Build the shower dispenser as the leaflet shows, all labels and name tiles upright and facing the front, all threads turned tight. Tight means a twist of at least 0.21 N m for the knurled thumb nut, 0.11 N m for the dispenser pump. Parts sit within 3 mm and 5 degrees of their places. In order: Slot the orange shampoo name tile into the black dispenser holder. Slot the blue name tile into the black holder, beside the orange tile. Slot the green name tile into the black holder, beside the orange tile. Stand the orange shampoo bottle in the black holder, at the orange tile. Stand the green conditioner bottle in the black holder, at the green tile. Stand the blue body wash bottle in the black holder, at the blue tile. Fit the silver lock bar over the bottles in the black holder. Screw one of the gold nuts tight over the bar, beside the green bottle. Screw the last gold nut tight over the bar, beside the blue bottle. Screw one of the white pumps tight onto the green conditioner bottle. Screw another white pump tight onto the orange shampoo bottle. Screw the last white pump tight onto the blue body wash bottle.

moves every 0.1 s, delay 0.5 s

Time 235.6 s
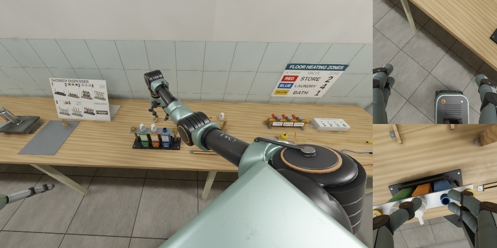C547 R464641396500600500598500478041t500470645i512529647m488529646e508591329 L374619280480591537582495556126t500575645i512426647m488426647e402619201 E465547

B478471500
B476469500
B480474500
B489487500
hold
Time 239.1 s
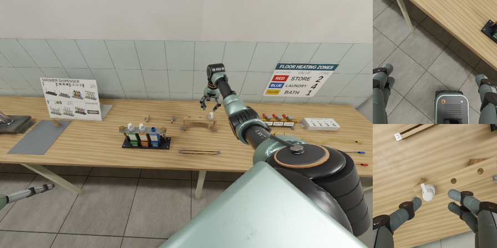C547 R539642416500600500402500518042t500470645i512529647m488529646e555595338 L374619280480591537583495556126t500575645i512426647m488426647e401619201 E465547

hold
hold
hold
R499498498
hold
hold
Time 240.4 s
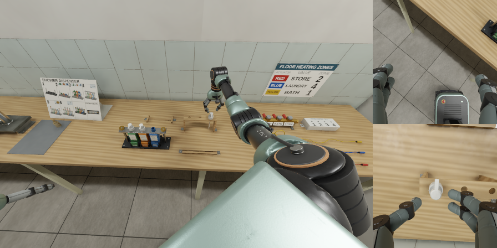C547 R541647416500600500400500493042t500470645i512529647m488529646e556595338 L374619280480591537582495556126t500575645i512426647m488426647e402619201 E465547

R500510498
R500502499
hold
hold
Rt500503500i500496500m500496500
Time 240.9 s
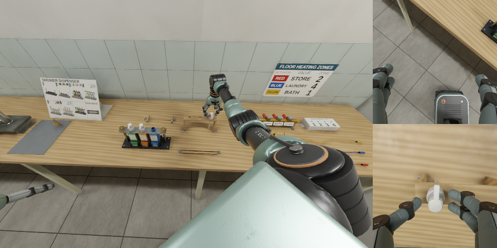C547 R541657416500600500400500495042t500470645i512529647m488529646e554597337 L374619280480591537582495556126t500575645i512426647m488426647e402619201 E465547

R500499498500501500500t500504500i500495500m500495500
hold
R500499498500500500500t500504500i500495500m500495500
Rt500504500i500495500m500495500
Ri500495500
Rt500504500i500495500m500495500
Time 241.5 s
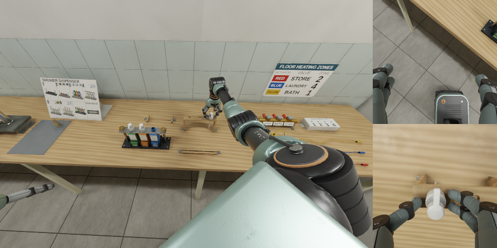C547 R541659416500600500400500495039t500471645i512527647m488527646e554597337 L374619280480591537582495556126t500575645i512426647m488426647e402619201 E465547

R500498499t500499500i500495500m500495500
R500497499t500499500i500499500m500499500
R500493498t500508498i500494498m500495498
R501480498t500517494i500490496m500491496
R501466498t500523491i500485494m500486494
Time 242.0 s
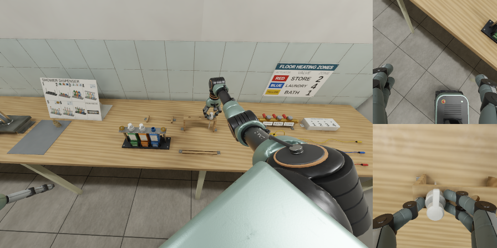C547 R541659416500600500400500495027t500476645i512521647m488521646e553597337 L374619280480591537582495556126t500575645i512426647m488426647e402619201 E465547

R501456498t500520492m500486495
R500452498t500520492i500484494m500485494
R499451498
R497451498
R487457494501500501500
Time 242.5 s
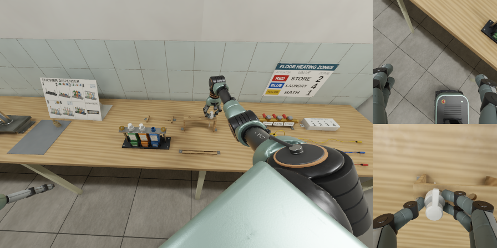C547 R541651416500600500400500495023t500479644i512518646m488518646e555596337 L374619280480591537582495556126t500575645i512426647m488426647e402619201 E465547

R476464490504499501500
R466469487509499503500
R460474484513500506500
R456484482511500506500
R453492481508499505500
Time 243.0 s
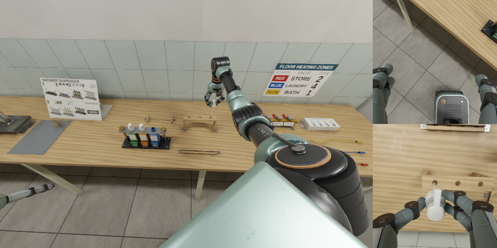C547 R538626415500600501400500495022t500479644i512518646m488518646e556591340 L374619280480591537582495556126t500575645i512426647m488426647e402619201 E465547

R449497482506499505500
R449499483504499504500
R449499482503499504500
R450498482503499503500
R451499482502499502500
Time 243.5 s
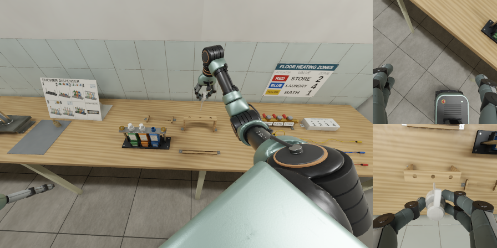C547 R516615408492598520400493493022t500479644i512518646m488518646e552599336 L374619280480591537582495556126t500575645i512426647m488426647e401619201 E465547

R450499482500500502500 L501499498
R450499483498500501500
R451500484496499499500
R453504485492499495500
R458508487488500492500
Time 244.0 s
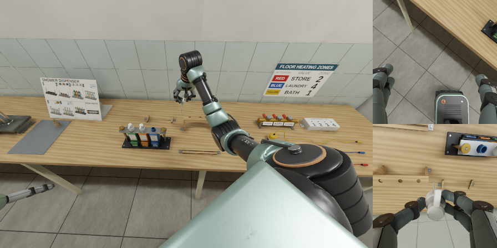C547 R488615399486596525401487491022t500479644i512518646m488518646e532605330 L374619280480591537582495556126t500575645i512426647m488426647e402619201 E465547

R469509491486500491500
R480508494487499491500
R483509494492500495500
R481510492497500499500
R488507494
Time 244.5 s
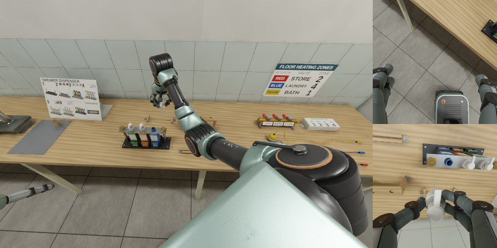C547 R464617391490598516401491492022t500479644i512518646m488518646e507597326 L374619280480591537582495556126t500575645i512426647m488426647e402619201 E465547

R496502497
R501499499
hold
R503500500
R502504499499498501500
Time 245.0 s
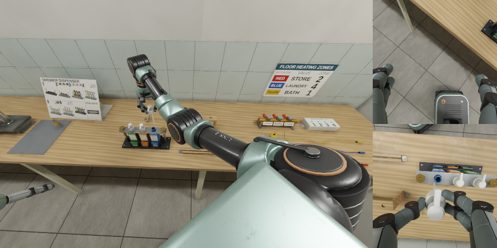C547 R452622387500600500400500492022t500479644i512518646m488518646e499585327 L374619280480591537582495556126t500575645i512426647m488426647e402619201 E465547

R502508499498496503500
R502510499
R502511499
R501517499
R501525499
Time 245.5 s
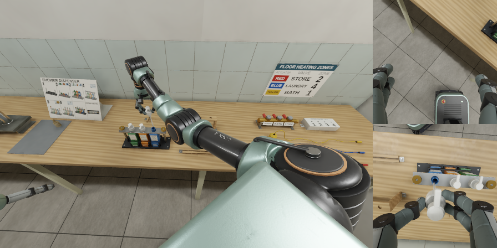C547 R451623387500600500400500491022t500479644i512518646m488518646e499585327 L374619280480591537582495556126t500575645i512426647m488426647e402619201 E465547

R502529499
R502529499
R501529499
R501529499
R502528499
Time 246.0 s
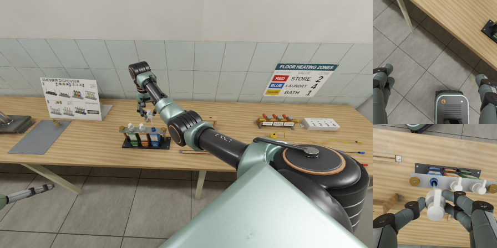C547 R451631387498600498401497489022t500479644i512518646m488518646e501589326 L374619280480591537582495556126t500575645i512426647m488426647e402619201 E465547

R502525499
R502518499
R501510499
R501503499
hold
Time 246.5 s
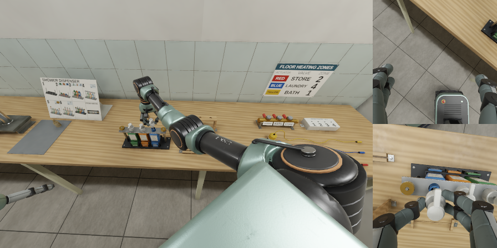C547 R452649387498600498401498489022t500479644i512518646m488518646e502591325 L374619280480591537582495556126t500575645i512426647m488426647e402619201 E465547

hold
hold
R501500499500523500500
R501500499500546500500
R502500498500555500500
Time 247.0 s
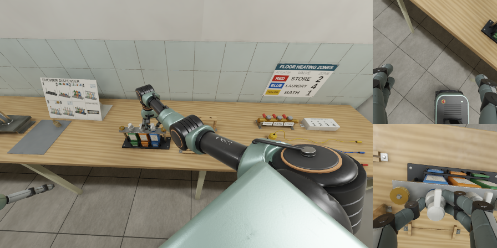C547 R451655387498600498401497489022t500479644i512518646m488518646e502591325 L374619280480591537582495556126t500575645i512426647m488426647e402619201 E465547

R502500498500556500500
R501500499500556500500
R501500499500555500500
R501500499500555501500
R501500499500556501500
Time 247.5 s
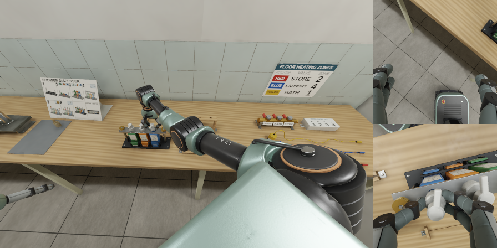C547 R451655387497600500409498541022t500479644i512518646m488518646e502593325 L374619280480591537582495556126t500575645i512426647m488426647e402619201 E465547

R501500499500556500500
R500500499500555500500
R500500499500555500500
R501500499500555500500
R501500500500556500500
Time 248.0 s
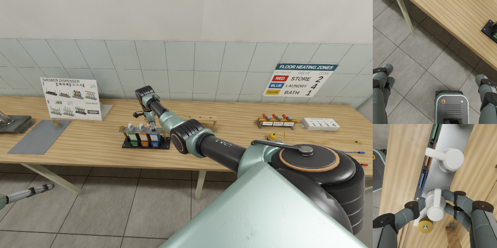C547 R451655388498600502500498600022t500479644i512518646m488518646e502594324 L374619280480591537582495556126t500575645i512426647m488426647e402619201 E465547

R501500500500555500500
R502500500500555500500
R502500500500557500500
R502500500500557500500
R502500500501558500500
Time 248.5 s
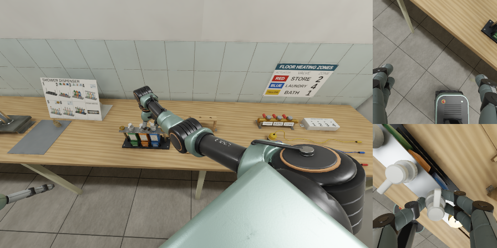C547 R451655388501600503581498559022t500479644i512518646m488518646e501592324 L374619280480591537582495556126t500575645i512426647m488426647e402619201 E465547

R502500500501550500500
R502500499500529500500
R502500499500509501500
hold
R502500499500500500500
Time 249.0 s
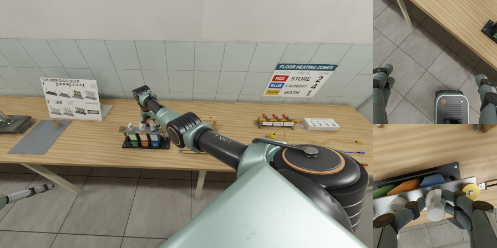C547 R451655388503600501591497459022t500479644i512518646m488518646e500588326 L374619280480591537582495556126t500575645i512426647m488426647e402619201 E465547

hold
hold
Rt500513496i500489496m500490497
Rt500503499i500497499m500498499
Rt500499500i500501500m500501500
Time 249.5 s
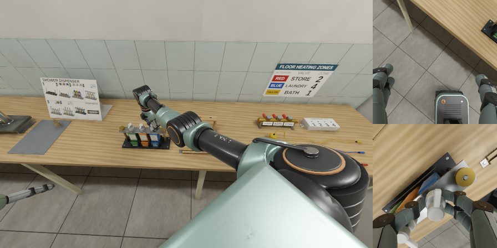C547 R451655388503600500577498437022t500479644i512518646m488518646e500587326 L374619280480591537582495556126t500575645i512426647m488426647e402619201 E465547

R502500499500496500500t500498500i500502500m500502500
R502500499500476500500t500497500i500503500m500503500
R502499498500454500500t500494500i500507500m500506500
R502498498500445500500t500492500i500508500m500508500
R502498498500443501500t500495500
R502498498500442501500t500498501
R502499498500442500500
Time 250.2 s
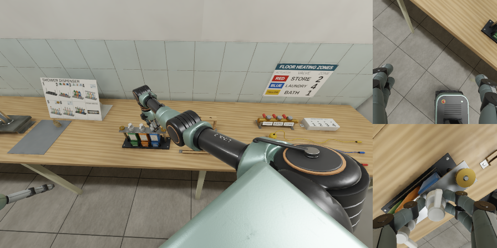C547 R451655388503600500586498449027t500477645i512521646m488521646e500587326 L374619280480591537582495556126t500575645i512426647m488426647e402619201 E465547

R502499499500443500500t500500501
R502499499499443500500
R502499498499443500500
R502498498500443500500
R502498499500442500500
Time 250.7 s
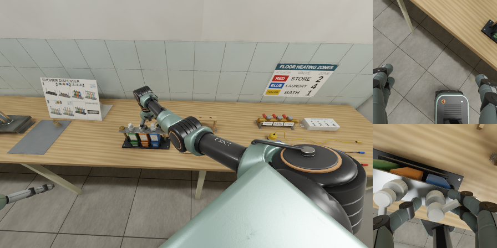C547 R451655387501600503581498558041t500470645i512529647m488529646e501592324 L374619280480591537582495556126t500575645i512426647m488426647e402619201 E465547

R502498499500442500500
R502498499500443500500
R502499498500444500500
R502499499500443500500
R502499499500443500500
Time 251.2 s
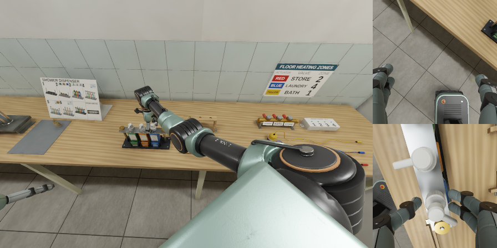C547 R451655387499600501488499599042t500470646i512529647m488529646e502593324 L374619280480591537582495556126t500575645i512426647m488426647e402619201 E465547

R502498500500442499500
R502498500500443499500
R501498499500443500500
R501499499500443500500
R502499499500444500500
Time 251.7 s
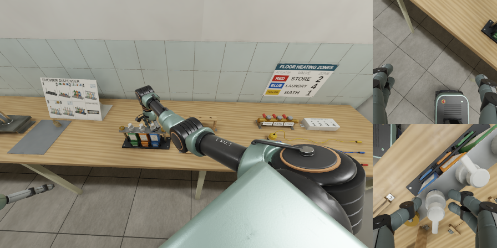C547 R452655387498600500412499547042t500470646i512529647m488529646e502592324 L374619280480591537582495556126t500575645i512426647m488426647e402619201 E465547

R502498499500443500500
R501498499501443500500
R501498499501443500500
R501499499500442500500
R501499499500443500500
